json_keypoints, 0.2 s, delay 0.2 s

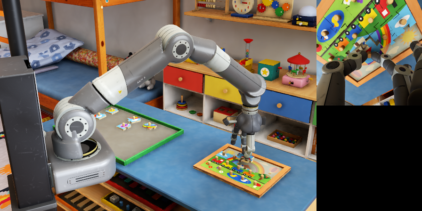R 723 11 70, -1 0 -100, 37 93 0, 6, tips 0 -16 175, 30 95 176, 0 13 178, -30 95 176. Base. Camera -130 -1078 845, 37 84 -39, 91 -40 -2
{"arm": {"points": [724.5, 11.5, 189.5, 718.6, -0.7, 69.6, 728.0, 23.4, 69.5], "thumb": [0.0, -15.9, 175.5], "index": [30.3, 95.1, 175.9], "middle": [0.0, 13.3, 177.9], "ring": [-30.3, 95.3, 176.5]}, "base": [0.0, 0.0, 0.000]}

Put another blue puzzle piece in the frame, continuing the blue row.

{"arm": {"points": [724.1, 10.1, 185.0, 720.9, 0.6, 65.0, 728.2, 19.2, 65.0], "thumb": [0.0, -5.2, 171.0], "index": [30.3, 94.7, 176.1], "middle": [0.0, -3.8, 170.2], "ring": [-30.3, 94.9, 176.6]}}
